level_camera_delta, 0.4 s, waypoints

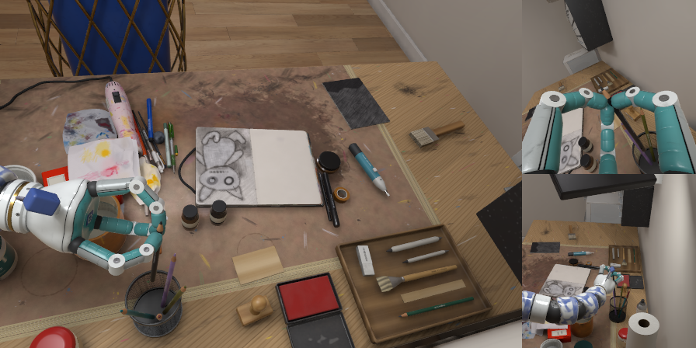R -51 423 194, 99 11 -7, -13 75 -65, 4, tips 0 -11 131, 11 6 131, -7 2 131. Camera 662, 14 81 57, 99 -16 0

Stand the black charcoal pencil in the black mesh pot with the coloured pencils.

R499539501499497498496t500503498i493497496m506499496
